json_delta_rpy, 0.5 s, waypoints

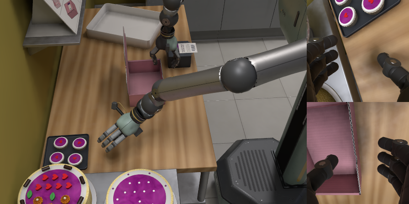R 574 -149 946, 7 -1 -100, -100 -1 -7, 59, tips 0 -39 145, 23 37 146, 0 37 147, -23 38 146. L 806 257 918, 70 12 -71, -38 -77 -51, 58, tips 0 39 145, 23 -37 147, 0 -37 146, -23 -37 147. Base. Camera 667 1085 1992, -2 -69 -73, -100 5 -2

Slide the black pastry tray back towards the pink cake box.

{"right": {"position": {"x": -32.2, "y": 22.8, "z": 1.2}, "rotation": {"roll": 0.0, "pitch": 0.1, "yaw": 0.0}, "thumb": {"thumb_x": 0.0, "thumb_y": 0.1, "thumb_z": 0.0}, "index": {"index_x": 0.0, "index_y": 0.6, "index_z": 0.0}, "middle": {"middle_x": 0.0, "middle_y": 0.5, "middle_z": 0.0}, "ring": {"ring_x": 0.0, "ring_y": 0.4, "ring_z": 0.0}}, "left": {"position": {"x": 0.0, "y": 0.0, "z": 0.7}, "grip": 0.47, "thumb": {"thumb_x": 0.0, "thumb_y": 0.4, "thumb_z": 0.0}, "index": {"index_x": 0.0, "index_y": -0.8, "index_z": 0.0}, "middle": {"middle_x": 0.0, "middle_y": -0.9, "middle_z": 0.0}, "ring": {"ring_x": 0.0, "ring_y": -0.8, "ring_z": 0.0}}, "base": {"forward": 30.2, "left": -22.2, "turn_left": 0.0}}
